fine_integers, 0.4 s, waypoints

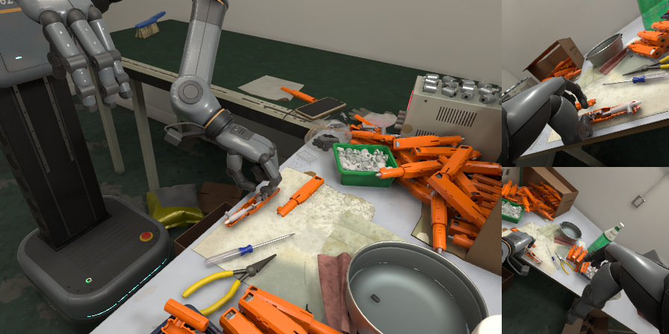R 559 -175 1036, 0 0 -100, 100 0 0, 96, tips 17 -13 122, 29 106 123, 6 107 125, -18 107 121. L 683 42 777, 29 1 -96, -93 -24 -28, 3, tips 17 -32 107, 25 -60 109, 6 -44 75, -13 -41 67. Camera 956 -388 1192, -46 67 -57, 82 58 2
55901,-17471,103633,-22212,-22216,2,9600,1683,-1268,12194,2906,10595,12350,560,10699,12462,-1797,10678,12109,68296,4246,77748,-23142,18060,-3358,344,1697,-3191,10718,2513,-6001,10907,560,-4369,7507,-1314,-4060,6656

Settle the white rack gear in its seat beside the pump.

55902,-17479,103631,-22209,-22217,0,9600,1682,-1267,12195,2905,10594,12350,560,10698,12462,-1797,10676,12109,68570,3556,77144,-23453,18164,-2763,306,1725,-3258,10726,2503,-5973,10835,560,-4376,7554,-1314,-4049,6711
